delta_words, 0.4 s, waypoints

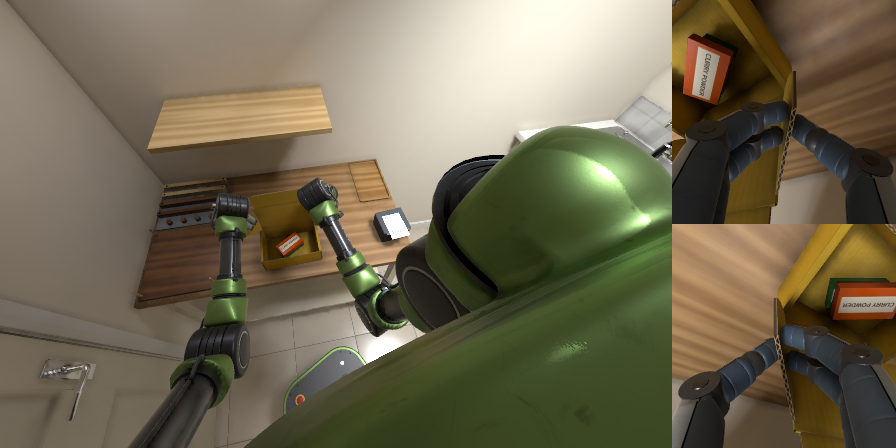R -60 733 539, -22 96 20, -66 1 -75, 0, tips 0 -9 145, 12 5 145, -12 7 146. L -315 732 486, 12 96 27, -91 -1 42, 0, tips 0 11 145, 12 -4 145, -12 -6 146. Base. Head -37 56. Camera 919, 0 83 55, 100 0 0

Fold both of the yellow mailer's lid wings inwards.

R left 14 down 3 near 16 tipnear 2 cw 19 tipleft 8 open 1t500510496i500495498m500495498 L right 20 down 3 near 9 tipaway 1 ccw 19 tipright 8t500491497i500505498m500504498 B500500500
